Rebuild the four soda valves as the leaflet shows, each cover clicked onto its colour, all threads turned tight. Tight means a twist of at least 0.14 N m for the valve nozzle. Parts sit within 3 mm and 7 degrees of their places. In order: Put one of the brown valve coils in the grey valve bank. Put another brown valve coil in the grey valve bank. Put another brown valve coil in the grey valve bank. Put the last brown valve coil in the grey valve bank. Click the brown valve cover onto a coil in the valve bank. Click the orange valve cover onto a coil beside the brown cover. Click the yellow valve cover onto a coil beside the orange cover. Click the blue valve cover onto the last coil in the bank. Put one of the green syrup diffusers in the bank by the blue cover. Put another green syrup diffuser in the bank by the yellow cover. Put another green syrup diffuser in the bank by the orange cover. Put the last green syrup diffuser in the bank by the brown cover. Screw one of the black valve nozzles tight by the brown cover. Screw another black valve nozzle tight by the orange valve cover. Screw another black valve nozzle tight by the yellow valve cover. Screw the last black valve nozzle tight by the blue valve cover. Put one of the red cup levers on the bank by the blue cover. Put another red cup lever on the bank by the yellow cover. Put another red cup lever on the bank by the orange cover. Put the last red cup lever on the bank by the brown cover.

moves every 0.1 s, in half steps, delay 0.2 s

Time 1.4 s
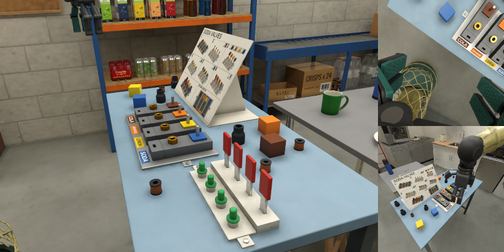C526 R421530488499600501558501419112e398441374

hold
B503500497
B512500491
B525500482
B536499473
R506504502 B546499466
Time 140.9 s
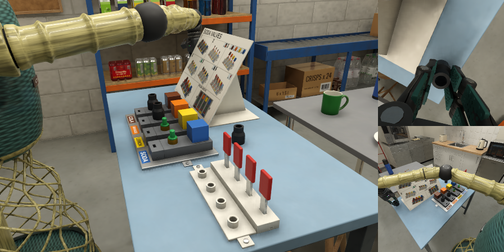C526 R509585587509599487453516587025e469522480

R443454511500494502500
R438452497502494502500e508470479
R438450483502492504500e515472467
R439452465500492504500e520470452
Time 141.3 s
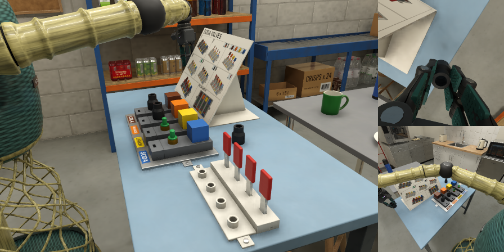C526 R498577590509599488450515585025e468517480

R440456449500490504500e525470440
R444458432500490504500e530474423
R451464418500490504500e531476417
R458470407500488506500e532484407
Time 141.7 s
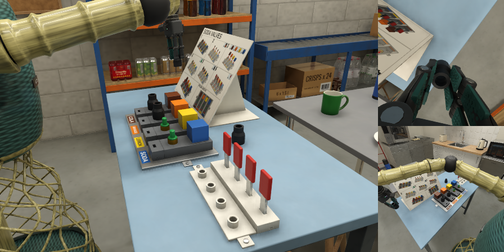C526 R483566579508599490443513581025e474509465

R464474403500488506500e530488401
R470482398500488504500e526488398
R475484394500488504500e524496396
R479488393500488506500e519500394
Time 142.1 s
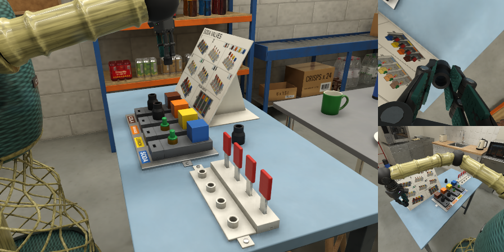C526 R476561561507599492436511576025e480506449

R483492393500488506500e513498395
R487496391500486504500e511506391
R489496391500486504500e507510389
R493498390500488504500e501510390
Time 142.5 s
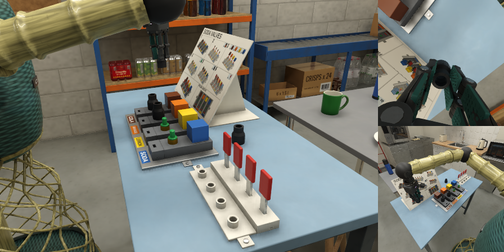C526 R471559538506600494429508570025e484505426

R495502390500488504500e497514388
R497504390500486504500e491514388
R499504390500486504500e485514387
R501506392500488504500e481520385
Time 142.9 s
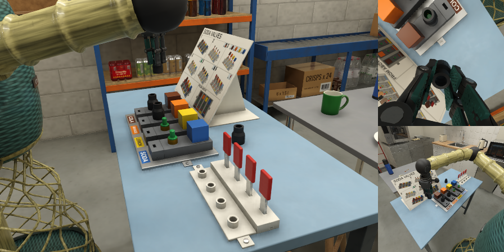C526 R470559514504600496422506563025e485507401

R503508391500488502500e475522388
R507510391500488502500e469524386
R509512391500488502500e461520387
R511514393500490504500e457526391
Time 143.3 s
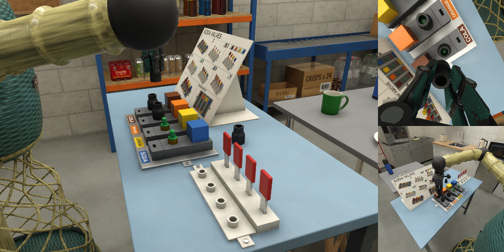C526 R470560490503600497416504555025e481511376

R513516395500490504500e451526390
R517518394500490502500e445526394
R520522396500490500500e442530400
R522524404500490502500e440526409
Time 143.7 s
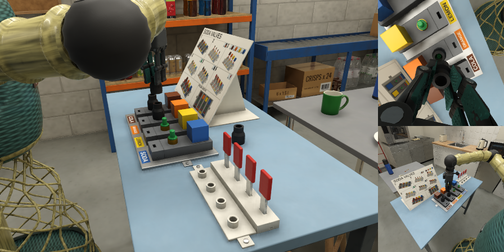C526 R474564464501600499412501547025e469518345

R525524416500492502500e446526426
R523520440500494500500
R517514464
R509508485
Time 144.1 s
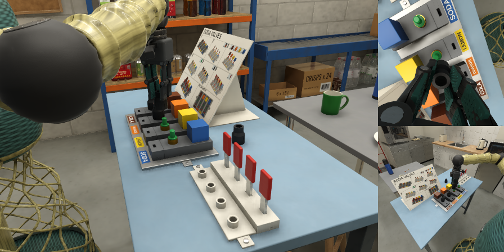C526 R479569446500600500409500541025e457523329

hold
hold
R498498500
hold
hold
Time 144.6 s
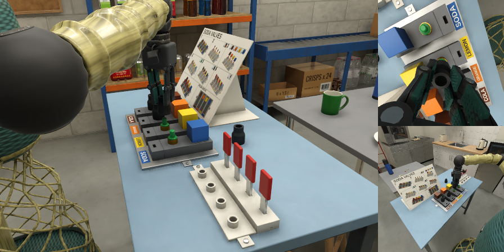C526 R480570443500600500409500541025e456524327

R498514500
R498530498
R498536498
R498532500
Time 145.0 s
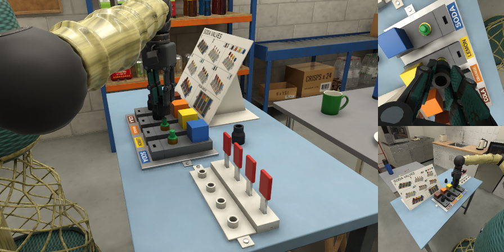C526 R480572443500600500409500541025e456525326

R498528500
R500524500
R500522500e500518498
R500520502500506500500e502516502
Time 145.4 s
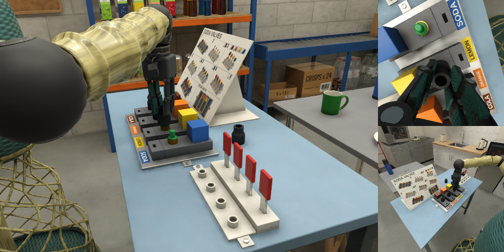C526 R479579443500600500409500541025e455526326

R500522502500540500500e502510504
R500522502500578502500e502506504
R502522502500598502500e502504504
R502516500500602502500e502498506
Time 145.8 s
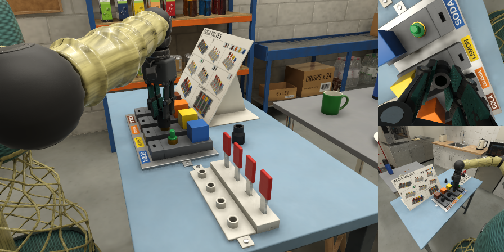C526 R479580443500600501419500558025e455528325

R500504500500600500500e500500498
R500504500500600500500
R500504498500600500500e500500502
R500504498500600500500
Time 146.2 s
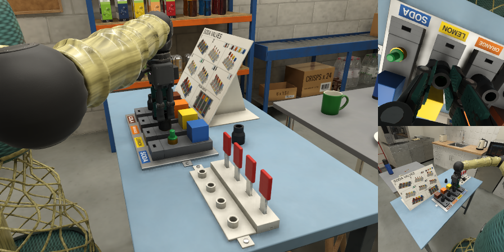C526 R479582443500600500472500596025e455528326

R500504498500600500500
R500502498502600500500e498498500
R500502498502602500500
R500502498502602500500e498504498
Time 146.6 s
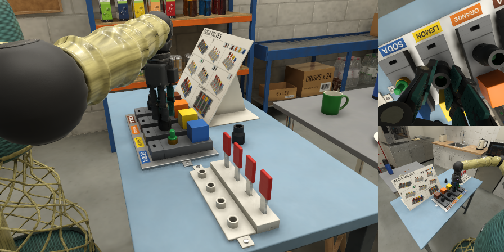C526 R479582443500600500545500589025e456527326

R500502498502600500500
R500502498502600500500
R500502498500600500500e498498496
R498502498500600500500
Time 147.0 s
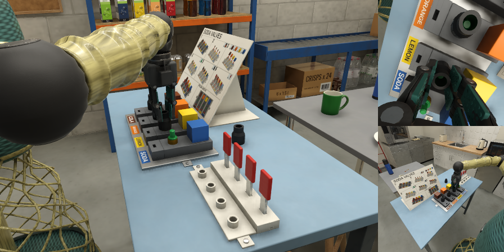C526 R480582443500600500594500534025e456527326

R498500498500600500500e498498496
R498500498500600500500
R498500498500600500500e500500500
R498500498500600500500
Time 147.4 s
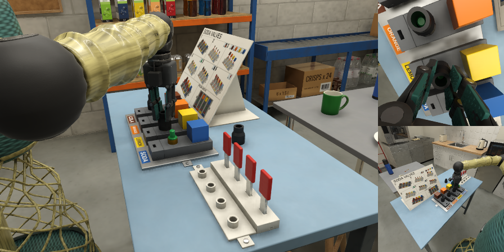C526 R480583443500600500588500452025e455525326

R498500498502600500500e496500494
R498500498502600500500
R498500498502600500500e496500494
R498498498502602500500
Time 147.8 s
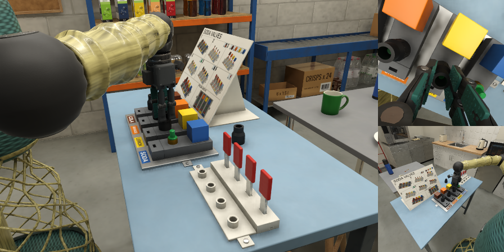C526 R480583443500600500541500409025e455525326

R498498498502602500500e496498494
R498498498502600500500
R498498498502600500500e496498494
R498498498502600498500
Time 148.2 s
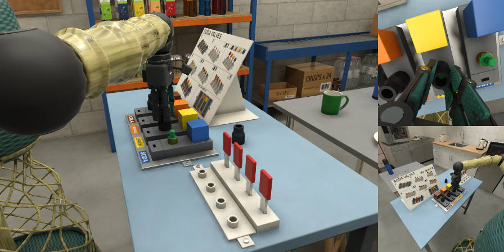C526 R480583443500600499458499409025e455524326

R498498498502600498500e496500494
R498496498502600498500
R498496498502588498500e496498496
R498496498502550498500
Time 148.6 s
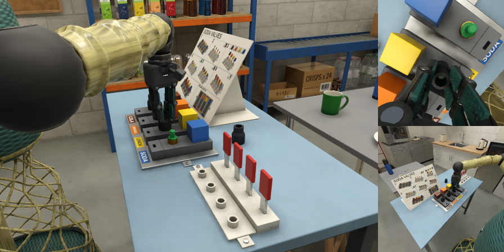C526 R480583443499600499411499454025e455523326

R498496498502516498500
hold
hold
R498496498500500498513
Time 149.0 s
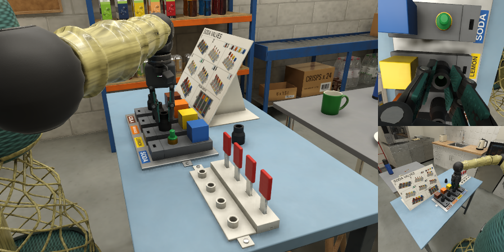C526 R480583443499600500400499493025e455523326

hold
hold
R500498502
hold
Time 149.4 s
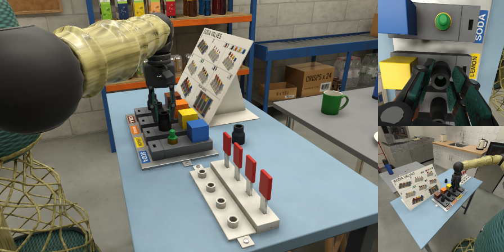C526 R479583443500600500400500493039e455523326

hold
hold
R500498500500468500500
R500500500498434500500e502504502
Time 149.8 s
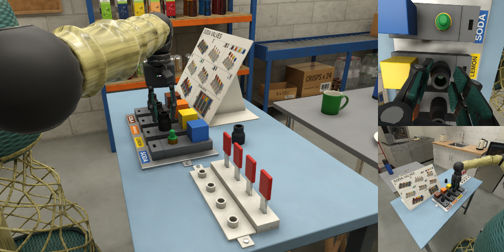C526 R479583443500600500400500493038e455523326

R498500502498422500500
R498500502500422500500e500506500
R500500500500424500500
R500500500500430500500
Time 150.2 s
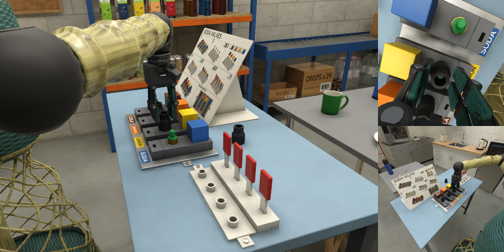C526 R479583443500600500410500456038e455523326

R500498500500456500500
R498498502498484500500
Re504506504
R500500500500500500462
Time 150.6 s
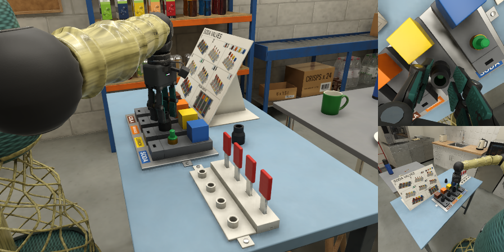C526 R480583443500600500441500419038e455523326

hold
hold
hold
hold
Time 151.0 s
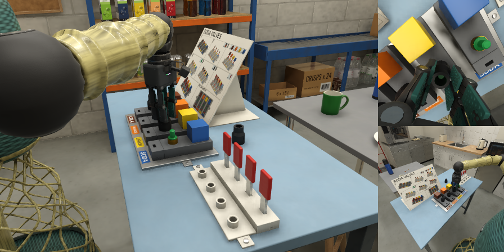C526 R480583443500600500442500418026e455524326

hold
R498500498500536500500
R498500498500572500500e500500502
R498500498500584500500
